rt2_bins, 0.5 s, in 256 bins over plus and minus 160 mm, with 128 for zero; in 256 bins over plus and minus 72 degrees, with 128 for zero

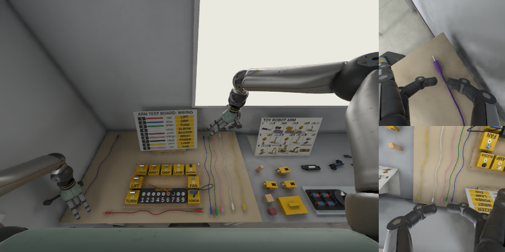R 596 -213 287, 0 0 -100, -25 97 0, 16, tips 0 -18 129, 23 103 129, 0 16 130, -23 103 129. L 274 633 26, -35 13 -93, 58 81 -11, 16, tips 0 18 129, 23 -100 132, 0 -16 131, -23 -100 132. Base. Head 0 49. Camera 133 2 843, 66 0 -75, 0 -100 0

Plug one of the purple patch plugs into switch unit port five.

0 128 128 128 128 128 128 222 128 128 128 128 128 128 128 128 128 128 128 128 128 127 109 128 128 128 222 128 128 128 128 128 128 128 128 128 128 128 128 128 128 128 128 128
